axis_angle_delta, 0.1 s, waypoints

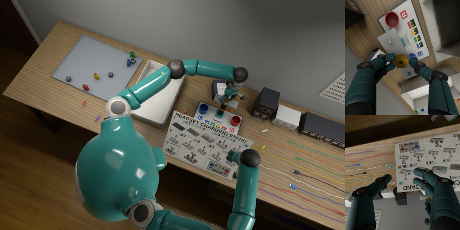R 498 -139 329, 19 16 -97, -67 74 -1, 47, tips 0 -33 146, 12 31 146, -12 31 146. L 615 211 227, -3 0 -100, -94 -33 3, 30, tips 0 24 146, 12 -23 147, -12 -23 146. Base. Camera 55 -317 1492, 18 38 -91, 95 -32 6

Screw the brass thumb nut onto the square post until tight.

right position: 0.0 0.0 0.0; thumb: 0.0 0.0 0.0; index: 0.0 -0.1 0.0; middle: 0.0 0.0 0.0
left position: 0.1 -0.1 0.0; rotation: 0.03 0.00 1.00 42.0; gripper: 3.0; thumb: 0.0 0.1 0.0; index: 0.0 0.0 0.0; middle: 0.0 0.0 0.0
base: 0.0 0.0 0.0
